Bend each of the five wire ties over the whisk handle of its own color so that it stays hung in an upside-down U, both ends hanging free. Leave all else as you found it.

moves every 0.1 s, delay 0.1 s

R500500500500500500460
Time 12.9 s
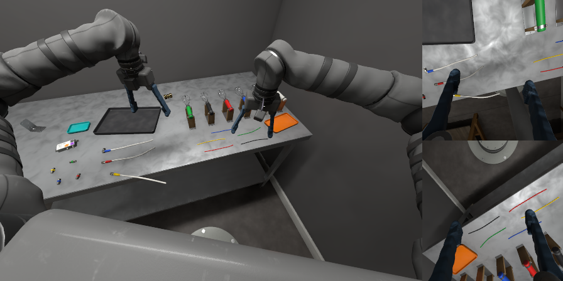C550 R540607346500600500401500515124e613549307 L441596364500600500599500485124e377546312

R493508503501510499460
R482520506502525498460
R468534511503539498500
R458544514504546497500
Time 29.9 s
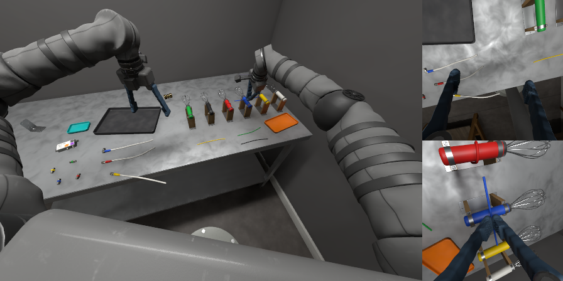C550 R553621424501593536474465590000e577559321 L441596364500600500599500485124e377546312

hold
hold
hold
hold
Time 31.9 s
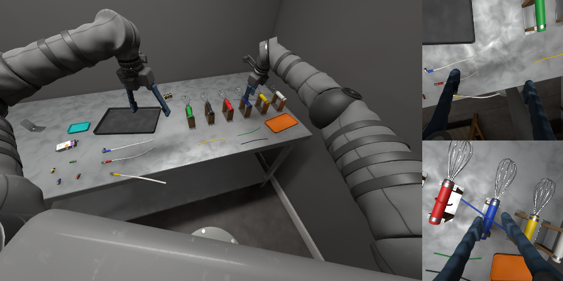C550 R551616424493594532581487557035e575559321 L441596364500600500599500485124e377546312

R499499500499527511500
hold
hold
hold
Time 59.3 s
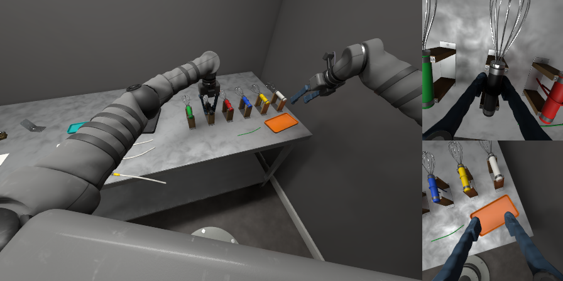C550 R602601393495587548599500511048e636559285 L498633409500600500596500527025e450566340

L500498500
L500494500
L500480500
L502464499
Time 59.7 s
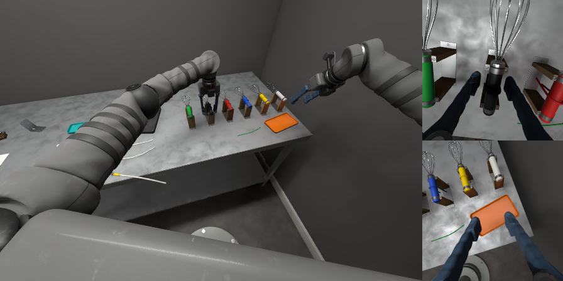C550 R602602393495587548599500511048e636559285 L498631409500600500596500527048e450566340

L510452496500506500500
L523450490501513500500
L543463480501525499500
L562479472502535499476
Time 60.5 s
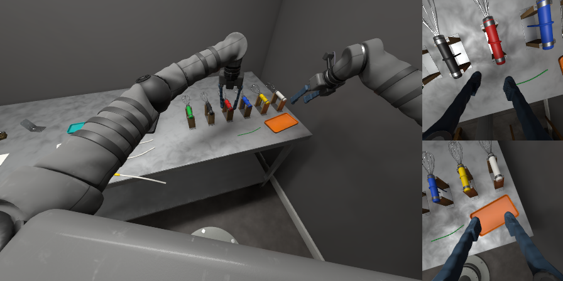C550 R602601393495587548599500511048e636559285 L529616395503600504594498467026e464560338

L567541469503547498500
L559545473504547498500
L549544477504547498500
L540538482504544498500
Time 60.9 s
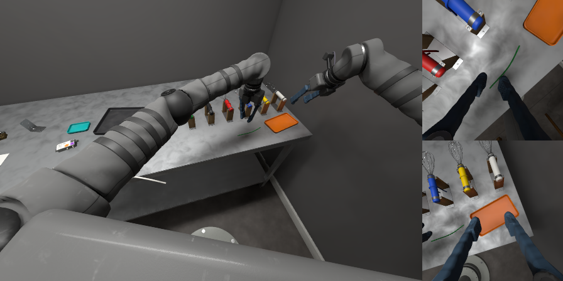C550 R602601393495587548599500511048e636559285 L549629386507600504564499423024e478568333

L526525488503532498500
L514513494
L505505498501507499500
hold
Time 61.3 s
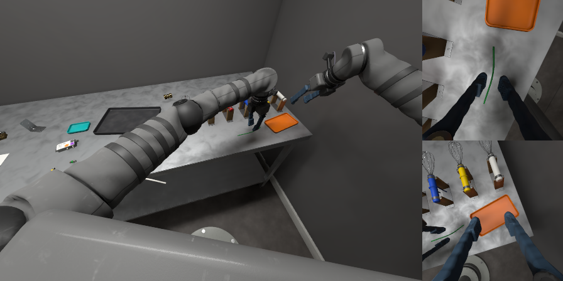C550 R602601393495587548599500511048e636559285 L556636383509599504541500409024e483572330

hold
hold
L500512501500500500484
L500523502
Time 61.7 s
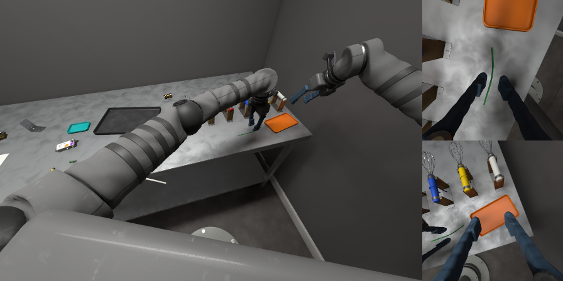C550 R602601393495587548599500511048e636559285 L556636383510599504540500408024e483572330

L501528501
L500525501
L500518500
L500513501
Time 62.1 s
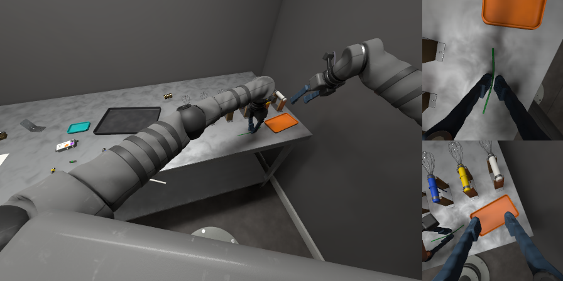C550 R602602393495587548599500511048e636559285 L556644383509599504540500408005e485575328

hold
L501505500500500500495
hold
hold
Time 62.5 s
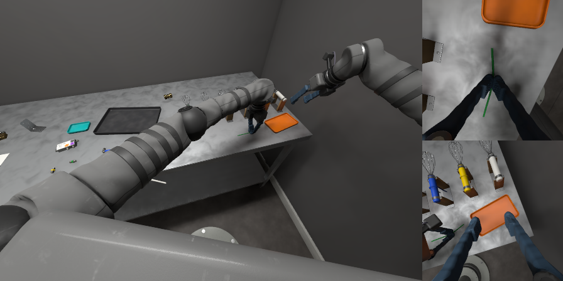C550 R602601393495587548599500511048e636559285 L556645383509599504540500408000e486576327

hold
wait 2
L498491500e491495506
L495477501
L486465504500501499500
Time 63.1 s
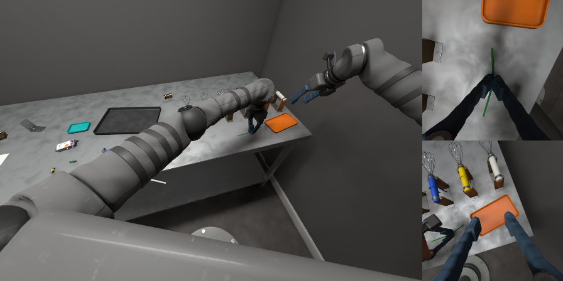C550 R602602393495587548599500511048e636559285 L556643383509599504540500408000e484574329

L476460506
L466462508500502500500
L461463509500502500500
L458464509499503500500
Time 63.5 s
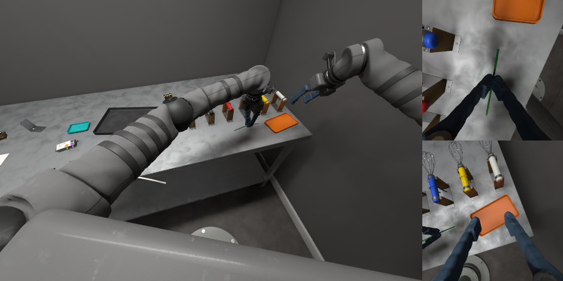C550 R602601393495587548599500511048e636559285 L547631385510599505539501408000e472571334

L457466510499503500500
L456469510
L455470511499503500500
L452475511
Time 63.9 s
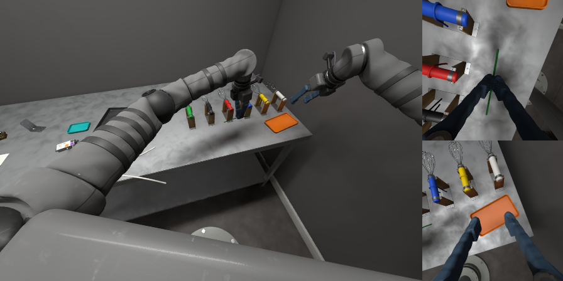C550 R602601393495587548599500511048e636559285 L533620389511599505536500407000e458568339

L450479511499503501500
L449485512499503501500
L448490512
L447495512500503500500
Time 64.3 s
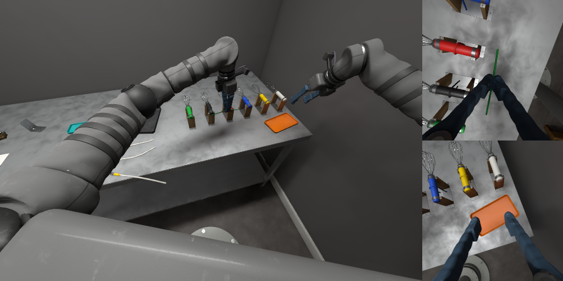C550 R602602393495587548599500511048e636559285 L516614392510599504533500406000e444566340

L446498512500503500500
L447499512
L447500513499503501500
L447500513
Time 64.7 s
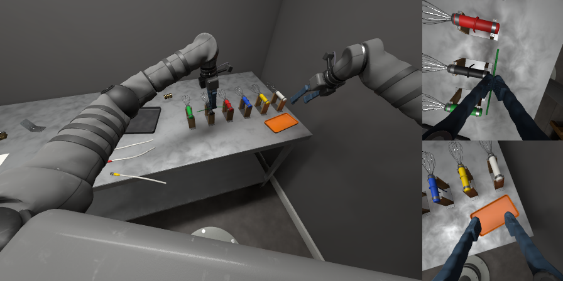C550 R602601393495587548599500511048e636559285 L499614396510599504530500405000e431567339

L447501512499503500500
L447502512
L449504512
L459509510
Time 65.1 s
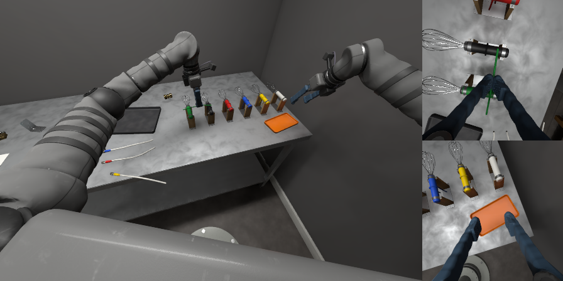C550 R602601393495587548599500511048e636559285 L482614400511599503528499404000e421568337

L471513507500500501500
L484513503
hold
hold
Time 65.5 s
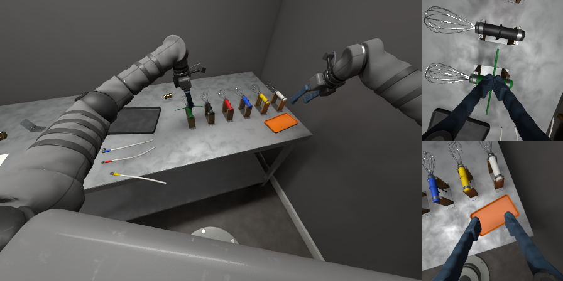C550 R602602393495587548599500511048e636559285 L474618402510599502528499404000e417570336

hold
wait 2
L500505500
L500510500
L500512500
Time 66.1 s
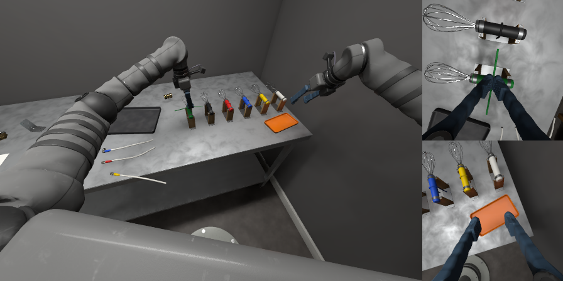C550 R602601393495587548599500511048e636559285 L474619402510599502528500404000e417571336

L500510501
L500506500
L500503500501500500510
L500501500501500500507
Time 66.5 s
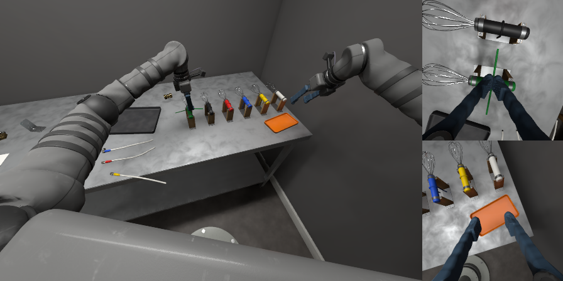C550 R602601393495587548599500511048e636559285 L474622402510599503528500404000e417572335

hold
hold
hold
hold
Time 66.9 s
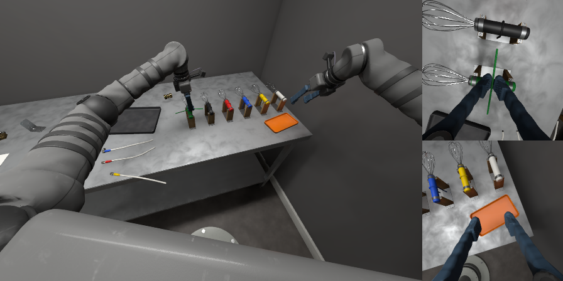C550 R602601393495587548599500511048e636559285 L474622402510599503527500404004e417572335

hold
hold
L500498500500500500531
L500496500499497500500
L499492500499483500500
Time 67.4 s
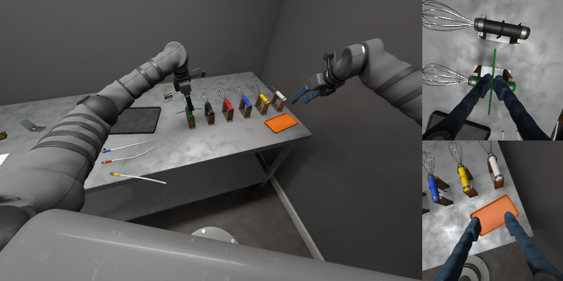C550 R602602393495587548599500511048e636559285 L474622402510599503528500404004e417572335

L498490500498465501500
L497491499497447502500
L496494499495435502500
L496496499495429502500
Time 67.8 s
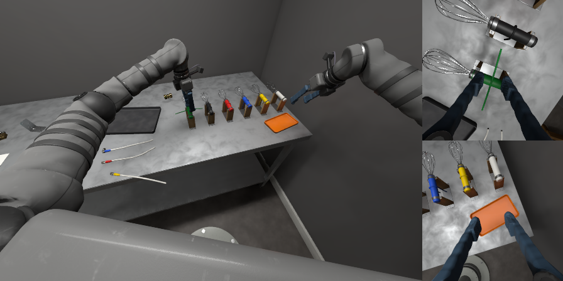C550 R602601393495587548599500511048e636559285 L473619402507600504563499422035e416567336

L495497499495427502500
L495498499495426503500
L496498499495430503500
L497498499497449502500
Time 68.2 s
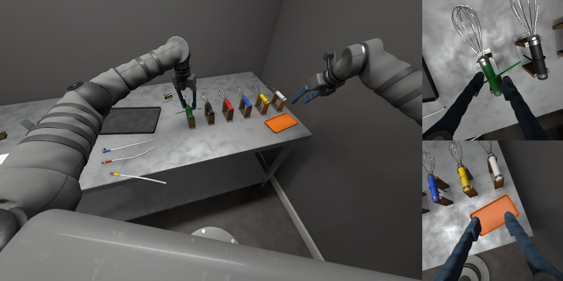C550 R602601393495587548599500511048e636559285 L472618401502600502600498493035e417560337

L498499499498471501500
hold
L500500500
hold
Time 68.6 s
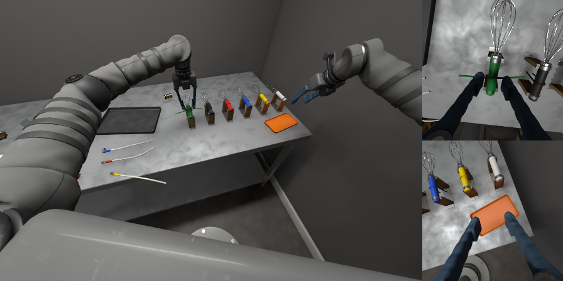C550 R602601393495587548599500511048e636559285 L471618401500600500596500527035e418558337

hold
L500507500
L500514500
L500520500
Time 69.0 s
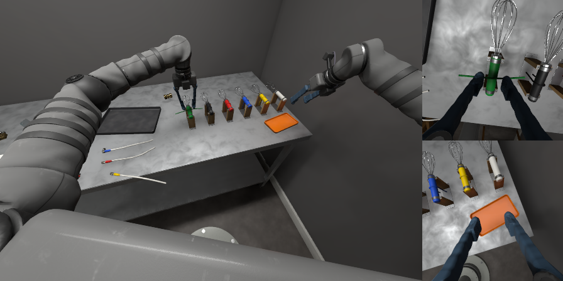C550 R602601393495587548599500511048e636559285 L471620401500600500596500527035e418559337

L500521500
L500522500
L500526500500500500490
L500527500
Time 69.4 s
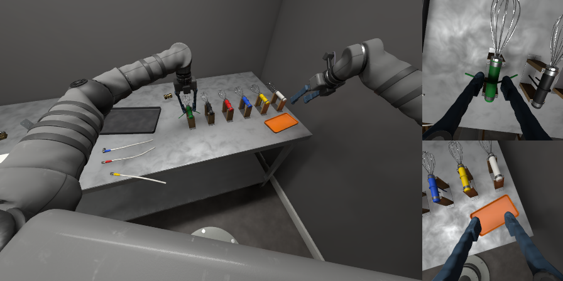C550 R602601393495587548599500511048e636559285 L472625401500600500596500527035e418562337

L499526499
L500523499
L500516499
hold
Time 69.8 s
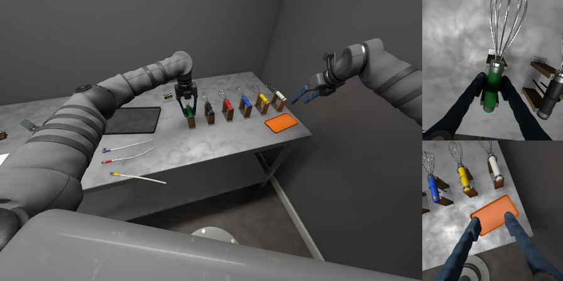C550 R602601393495587548599500511048e636559285 L471632401500600500596500527025e418566337

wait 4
L500501500
hold
hold
L500500500500500500523
hold
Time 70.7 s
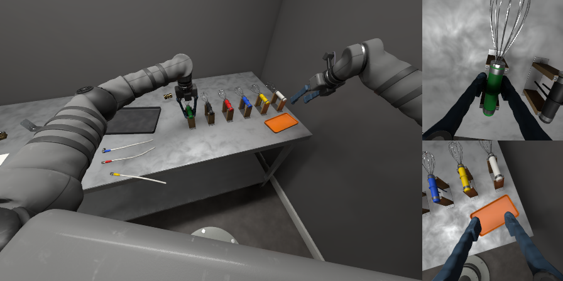C550 R602601393495587548599500511048e636559285 L471633401500600500596500527025e418566337

L500498500
L500495500
L500480500
L500465500
L501452498
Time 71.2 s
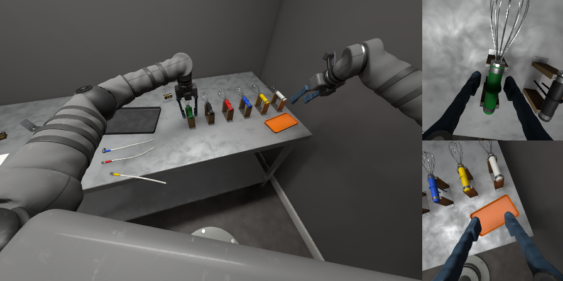C550 R602602393495587548599500511048e636559285 L472629401500600500596500527048e418564337

L502446493
L504448484
L506454474
L508462470
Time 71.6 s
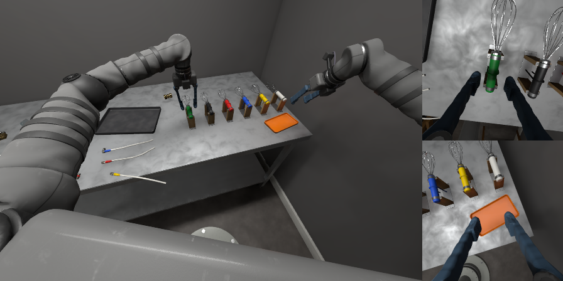C550 R602601393495587548599500511048e636559285 L472613398500600501596500527048e415554336

L508470471
L506480479
hold
hold
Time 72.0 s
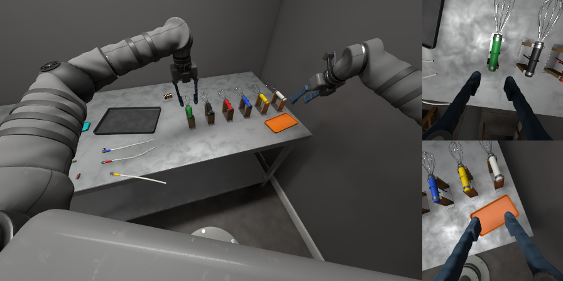C550 R602601393495587548599500511048e636559285 L475603390500600501596500527048e412549335

hold
hold
hold
hold
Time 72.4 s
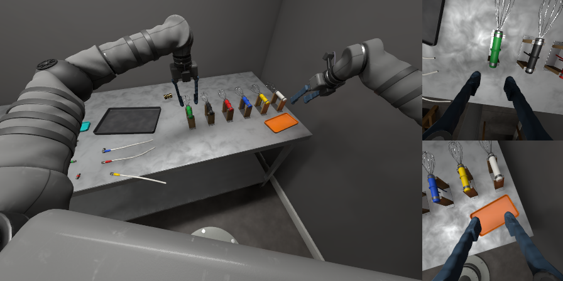C550 R602602393495587548599500511048e636559285 L475603389500600500596500527048e412549335

hold
hold
hold
hold
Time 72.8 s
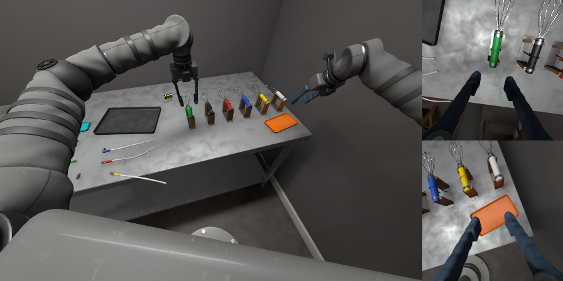C550 R602601393495587548599500511048e636559285 L475603389500600500596500527048e412549335

hold
hold
hold
hold
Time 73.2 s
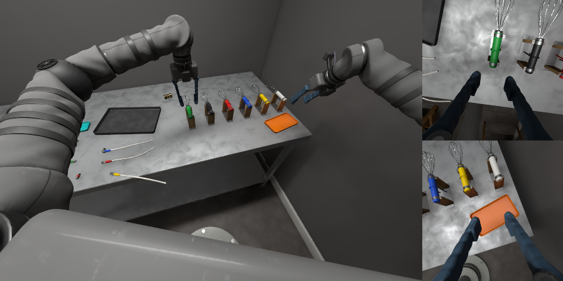C550 R602601393495587548599500511048e636559285 L475603389500600500596500527048e412549335

done
